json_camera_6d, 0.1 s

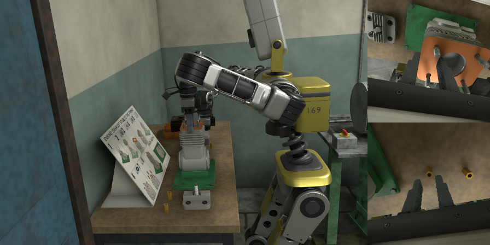R 106 86 1543, 8 95 29, 10 -30 95, 25. L 27 18 1268, 8 95 30, 11 -30 95, 31. Base. Camera 616, -8 -95 -30
{"right": {"position": [0.106, 0.086, 1.543], "rotation": [-0.992, 0.050, 0.119, 0.099, -0.299, 0.949], "gripper": 0.025}, "left": {"position": [0.027, 0.018, 1.268], "rotation": [-0.991, 0.046, 0.129, 0.109, -0.303, 0.947], "gripper": 0.031}, "base": [0.000, 0.000, 0.000]}

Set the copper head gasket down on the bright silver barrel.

{"right": {"position": [0.106, 0.086, 1.543], "rotation": [-0.992, 0.050, 0.119, 0.099, -0.299, 0.949], "gripper": 0.025}, "left": {"position": [0.027, 0.020, 1.268], "rotation": [-0.991, 0.045, 0.128, 0.108, -0.305, 0.946], "gripper": 0.048}, "base": [0.000, 0.000, 0.000]}
